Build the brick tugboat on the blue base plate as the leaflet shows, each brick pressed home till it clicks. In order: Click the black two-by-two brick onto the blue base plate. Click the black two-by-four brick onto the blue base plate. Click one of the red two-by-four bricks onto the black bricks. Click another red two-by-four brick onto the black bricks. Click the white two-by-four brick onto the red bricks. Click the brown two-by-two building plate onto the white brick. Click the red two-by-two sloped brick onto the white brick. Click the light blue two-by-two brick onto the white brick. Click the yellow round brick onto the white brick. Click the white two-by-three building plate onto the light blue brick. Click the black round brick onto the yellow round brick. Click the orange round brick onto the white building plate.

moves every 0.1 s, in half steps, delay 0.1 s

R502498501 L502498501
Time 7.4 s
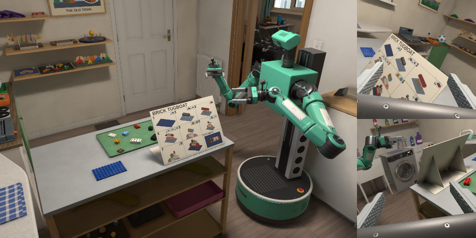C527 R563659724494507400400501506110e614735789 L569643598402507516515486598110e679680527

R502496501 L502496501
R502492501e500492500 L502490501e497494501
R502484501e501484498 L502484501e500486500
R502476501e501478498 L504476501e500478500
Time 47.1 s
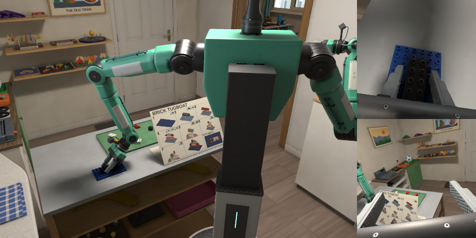C527 R649573589414507551551501586110e685650514 L399719536438569463449500586045e409591549

hold
hold
hold
hold
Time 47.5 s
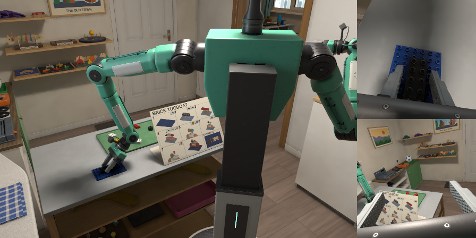C527 R649573588414507551551502586110e685650514 L399718536438569463449500586045e409591549

hold
L501474498
L495452502
L469458524500502500500
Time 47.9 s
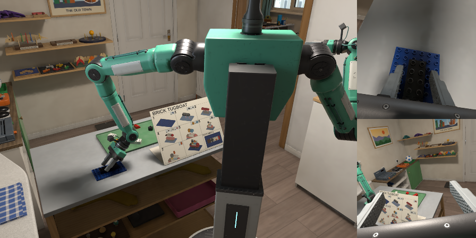C527 R649573588414507551551502586110e685650514 L398712537438569463449500586045e408586547

L445476552498504499500
L436486576500510500500
L441486589500516500500
L453486598500526500500
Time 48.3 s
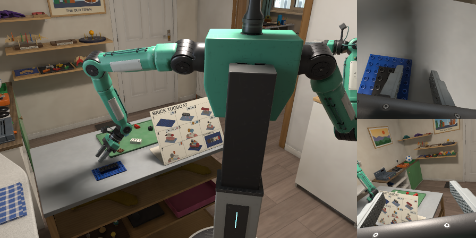C527 R649573589414507551551502586110e685650514 L386710551436569467455501589045e407582546

L464488602502532501500
L477490601502536501500
L488490596502538501500
L496492593502538501500
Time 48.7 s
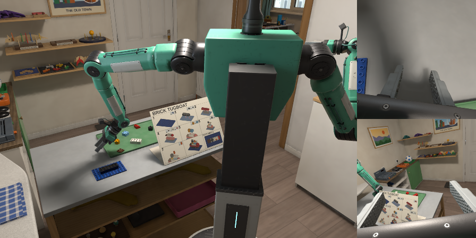C527 R649573588414507551551502586110e685650514 L381708574430569485479501598045e408583548

L502494589500538500511
L506494584500538500500
L510494579502538501500
L515496577502538501500
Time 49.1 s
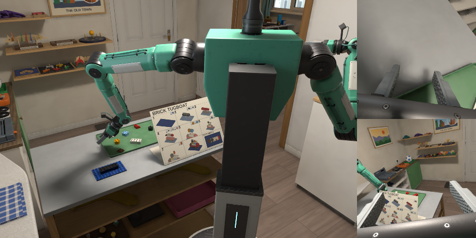C527 R649573589414507551551502586110e685650514 L382707593428570505508501600056e408585550

L519496578502538501500e506508517
L521496577502538501500
L525496574502538501500
L526496570500536500500
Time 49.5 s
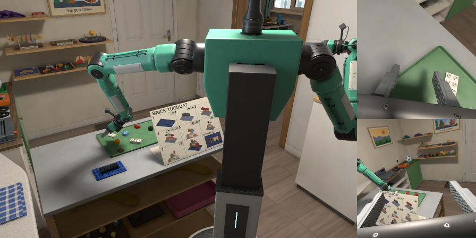C527 R649574589414507551551502586110e685650514 L387707612433569528539500592056e410587553

L530496572500536500500
L532496571502538501500
L536498568502538501500
L538498567500538500500
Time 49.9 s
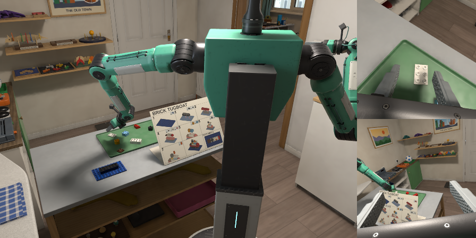C527 R649573588414507551551501586110e685650514 L393707625442569543560501580056e411589555

L543498566500538500500
L545498565502538501500
L550500565502538501500
L553500562500536500500
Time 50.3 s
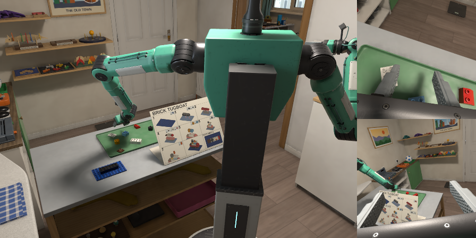C527 R649573588414507551551502586110e685650514 L403707640456569558580501560056e413591558

L557500561500536500500
L562500561501538498500e515512527
L567502559501538498500
L577504556502538501500
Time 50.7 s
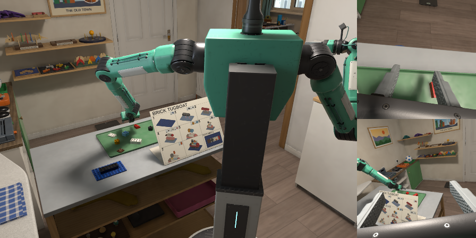C527 R649573589414507551551502586110e685650513 L416708654475570567594500535056e416594564

L586506553502536501500
L598506547500534500500
L605506539500530500500
L606508527500522500500
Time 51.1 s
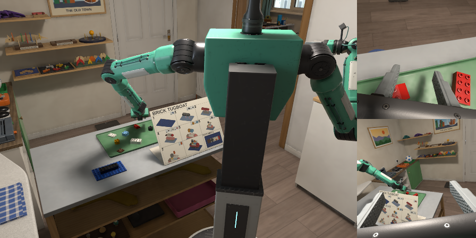C527 R649574589414507551551502586110e685650513 L437710664492569572599501510056e420599570

L601510512500514500500
L584508501
L562506494
L533502494
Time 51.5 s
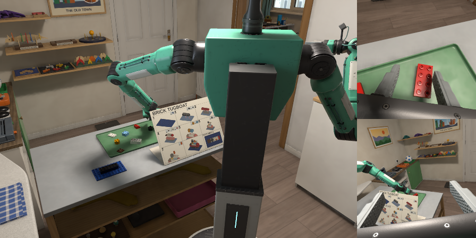C527 R650574589414507551551502586110e685650513 L455713666497569572600501504056e425603575

hold
hold
hold
hold
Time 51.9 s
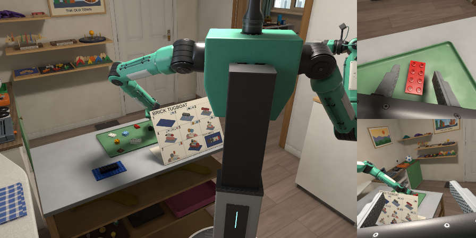C527 R649574588414507551551502586110e685650513 L456713665497569572600500504056e425603575

hold
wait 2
L500514506500502500500
L501528513
L505534510
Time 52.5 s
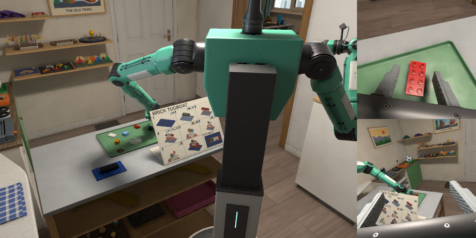C527 R649573588414507551551501586110e685650513 L456716667497569572600500503056e427606576

L503530503e520522514
L501516498
L501502498
hold
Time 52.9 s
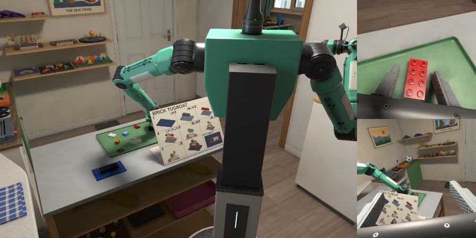C527 R649574589414507551551502586110e685650514 L456720668497569572600500503056e429608578

L499498497500500500460
L501498498500500500460
L501498498500500500460
L501498498500500500490
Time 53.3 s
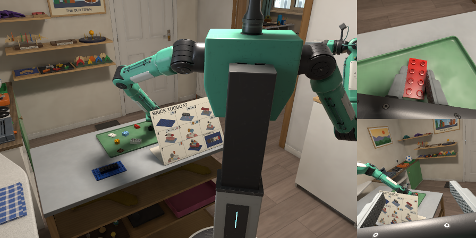C527 R649574588414507551551502586110e685650514 L456720667497569572600500503030e429608578

L501498498500500500490
L501498498500500500490
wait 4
L499472497
L493450497
L459456501500498500500
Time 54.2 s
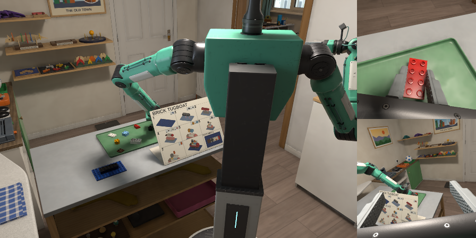C527 R649574589414507551551502586110e685650514 L456715667497569572600500503030e427604577

L421474503500496500500
L399482495501490498500
L392484479501484498500
L394484465502476501500
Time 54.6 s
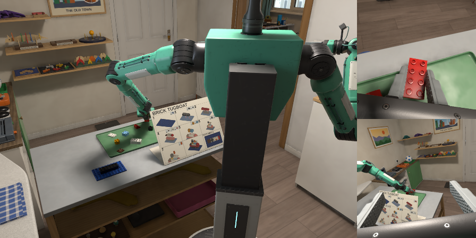C527 R649574589414507551551502586110e685650514 L436711666493570571599500511030e421600571

L398486453501468503500
L408488444500464500500
L418488440500462500500
L426490436500462500500
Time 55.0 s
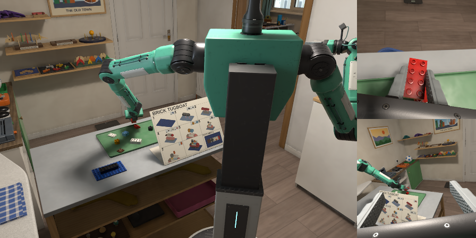C527 R649573588414507551551502586110e685650514 L415709655474569567593500535030e416595564

L433492435500462500500
L440492433500462500500
L445492433500462500500
L449492433500462500500
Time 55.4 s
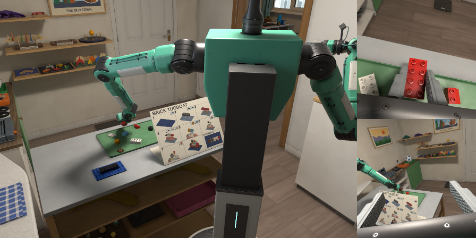C527 R649573588414507551551502586110e685650514 L402707642457569558580500560030e413592559

L452494430500462500500
L455496429499462502500e494484489
L458496427499462502500e495486491
L464494428500464500500e494488489
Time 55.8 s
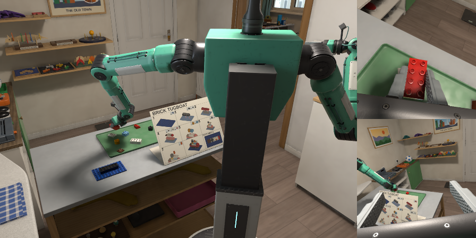C527 R649573588414507551551501586110e685650514 L391706627442569543559500581030e411589556

L465496424498464499500e494488489
L468496423498462499500
L470496424500462500500
L473496421500462500500
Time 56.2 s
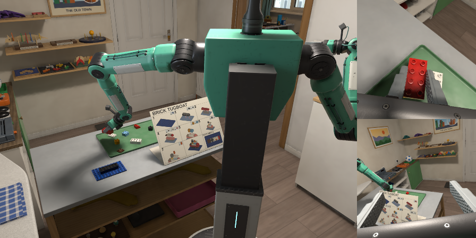C527 R649573588414507551551502586110e685650514 L384706611432569525535500594030e409586553

L476496420500462500500
L480498419500462500500
L484498416500462500500
L487498413500462500500
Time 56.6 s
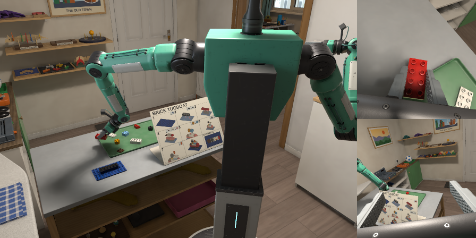C527 R649573588414507551551502586110e685650514 L379706593428569505507499600030e408584550

L490498412500462500500
L495500408498462499500
L501500404498462499500
L507502400500464500500
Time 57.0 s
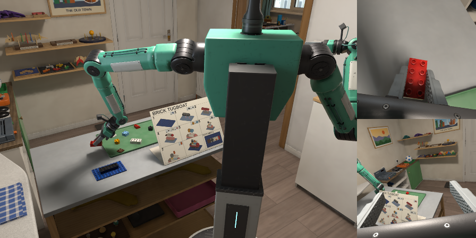C527 R649573588414507551551502586110e685650514 L377706573430569484478500598030e407581547

L516504394500464500500
L527504393500466500500
L537506394500470500500
L550508399500478500500
